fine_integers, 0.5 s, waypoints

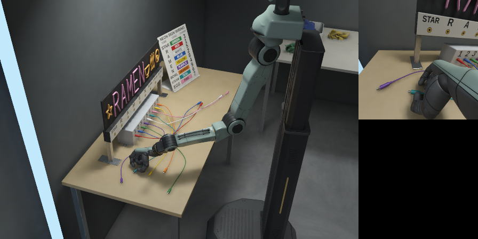R 673 206 859, 33 35 -88, 76 -65 3, 10, tips 22 36 129, 23 78 131, 8 52 90, -14 49 80. Base. Camera 230 1709 2305, 11 -80 -59, -99 -14 0
67314,20582,85905,-26077,-12125,-6860,1017,2164,3550,12901,2330,7755,13065,835,5200,8967,-1371,4854,7978,0,0,0

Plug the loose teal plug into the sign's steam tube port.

67345,20710,84749,-26072,-12135,-6877,1031,2170,3555,12902,2330,7752,13059,835,5205,8983,-1387,4854,7925,-14,0,-2
